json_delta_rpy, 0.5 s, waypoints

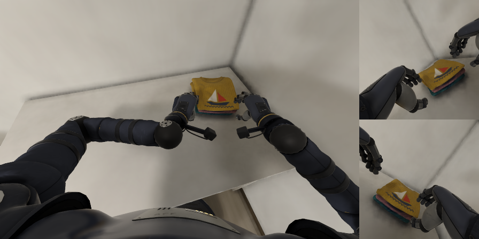R 491 -190 123, 52 15 -84, 84 12 53, 44, tips 15 17 124, 21 76 125, 4 76 125, -13 77 122, -28 78 110. L 469 -16 123, 49 -23 -84, -85 8 -52, 44, tips 15 -17 124, 21 -76 125, 4 -76 125, -13 -77 122, -27 -79 110. Base. Head 6 54. Camera 122 7 534, 58 6 -81, 10 -100 0

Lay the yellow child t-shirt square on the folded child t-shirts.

{"right": {"position": {"x": 1.6, "y": 15.1, "z": 28.2}, "rotation": {"roll": -0.8, "pitch": 4.4, "yaw": -2.2}, "thumb": {"thumb_x": -0.1, "thumb_y": -0.3, "thumb_z": -0.2}, "index": {"index_x": 0.0, "index_y": 0.7, "index_z": 0.1}, "middle": {"middle_x": 0.0, "middle_y": 0.4, "middle_z": 0.1}, "ring": {"ring_x": 0.2, "ring_y": -0.2, "ring_z": -0.1}, "little": {"little_x": 0.6, "little_y": 0.7, "little_z": 0.0}}, "left": {"position": {"x": 1.5, "y": 31.7, "z": 27.7}, "rotation": {"roll": 0.5, "pitch": 3.8, "yaw": 0.5}, "thumb": {"thumb_x": 0.3, "thumb_y": 0.2, "thumb_z": -0.1}, "index": {"index_x": 0.0, "index_y": 0.1, "index_z": 0.0}, "middle": {"middle_x": 0.1, "middle_y": 0.1, "middle_z": -0.3}, "ring": {"ring_x": 0.0, "ring_y": -0.1, "ring_z": 0.0}, "little": {"little_x": 0.0, "little_y": -0.2, "little_z": 0.0}}, "base": {"forward": 0.1, "left": 0.0, "turn_left": 0.0}}
